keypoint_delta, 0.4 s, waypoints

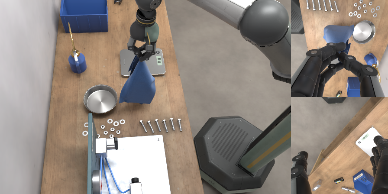R 314 678 934, 0 100 0, -63 0 -77, 126, tips 0 -75 145, 23 74 147, 0 74 147, -23 74 147. L 23 699 614, -4 100 -1, -100 -4 -8, 0, tips 0 7 144, 23 3 144, 0 -9 149, -23 5 144. Camera 1924, 4 85 53, 100 -5 0

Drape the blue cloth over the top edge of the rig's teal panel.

R500500500500500500500500500 L500500500495500500504500500t500490495i500499500m500514494r500500499
